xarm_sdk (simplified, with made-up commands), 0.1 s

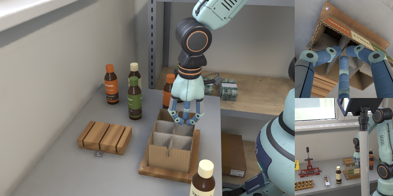R 317 65 966, -1 -2 -100, 7 100 -2, 10, tips 0 -13 146, 11 7 146, -11 7 146. Base. Camera 336 640 1399, 14 -83 -54, -99 -16 -1
arm.set_servo_cartesian([317.2, 65.0, 965.6, -178.6, -0.2, 176.0])
arm.set_gripper_position(59)
arm.move_thumb(0.0, -13.3, 146.4)
arm.move_index(11.0, 6.6, 146.0)
arm.move_middle(-10.8, 6.6, 146.1)
base.move(0.0, 0.0, 0.0)

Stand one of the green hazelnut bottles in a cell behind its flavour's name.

arm.set_servo_cartesian([334.7, 51.8, 977.6, -178.6, -0.2, 176.0])
arm.set_gripper_position(226)
arm.move_thumb(0.0, -29.3, 146.3)
arm.move_index(25.0, 14.6, 146.1)
arm.move_middle(-24.8, 14.6, 146.1)
base.move(-0.1, 0.0, 0.0)
